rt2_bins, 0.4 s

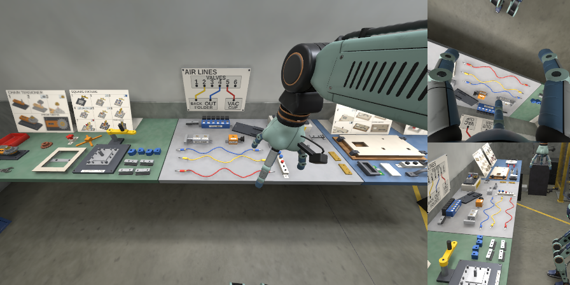R 333 87 1205, 0 0 -100, 0 100 0, 142, tips 0 -82 147, 71 41 147, -71 41 147. Base. Head 7 43. Camera 53 219 1529, 73 9 -68, 12 -99 0

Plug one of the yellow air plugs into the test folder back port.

0 128 128 128 128 128 128 0 128 128 128 128 128 128 128 128 128 198 177 136 128 128
